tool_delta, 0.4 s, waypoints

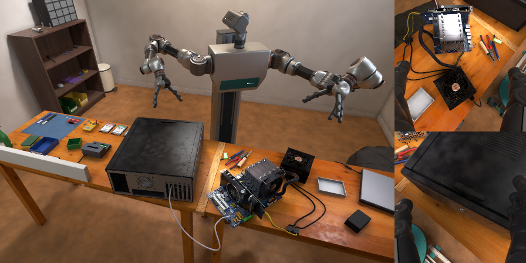R -167 666 1173, 29 66 -69, -91 -2 -41, 126, tips 0 -75 145, 23 74 147, 0 74 147, -23 74 147. L 533 549 907, -69 68 -26, -38 -3 92, 126, tips 0 76 145, 23 -103 129, 0 -74 147, -23 -103 129. Base. Camera 944, 0 60 80, 100 0 0

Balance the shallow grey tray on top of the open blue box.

R500500500t500500500i500500500m500500500r500500500 L445423480518489477500t500500500i500500500r500500500 B500500500
